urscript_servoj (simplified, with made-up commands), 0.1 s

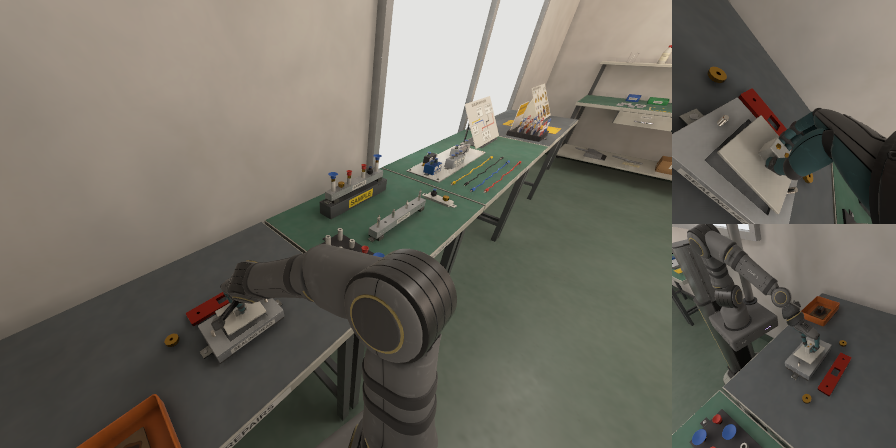R joints 55 12 70 121 -49 18 39, 498 87 81, 9 -6 -99, 97 21 8, 15, tips 14 23 104, 17 51 105, 3 50 106. Torso joints 496. Base. Camera 14 111 625, 69 -44 -58, -54 -84 0
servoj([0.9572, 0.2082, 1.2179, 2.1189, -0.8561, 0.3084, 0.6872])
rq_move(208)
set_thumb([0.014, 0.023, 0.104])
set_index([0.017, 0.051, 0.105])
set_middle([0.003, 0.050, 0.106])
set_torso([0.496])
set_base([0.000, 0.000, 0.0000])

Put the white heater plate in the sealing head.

servoj([0.9736, 0.2407, 1.2289, 2.1253, -0.8741, 0.2863, 0.6273])
rq_move(254)
set_thumb([0.015, 0.039, 0.099])
set_index([0.017, 0.041, 0.101])
set_middle([0.004, 0.045, 0.104])
set_base([0.000, 0.000, -0.0001])
